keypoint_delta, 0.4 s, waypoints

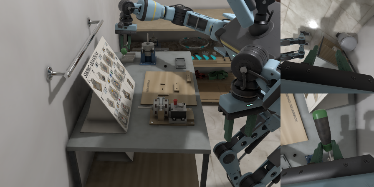R -98 559 1443, -7 99 -9, -100 -7 5, 25. L 246 488 598, 1 100 0, -96 1 -29, 52. Base. Camera 721, -2 51 86, 100 3 0

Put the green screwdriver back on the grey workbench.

R459558537473499501523502499 L500501500500500499500499499 B500500500
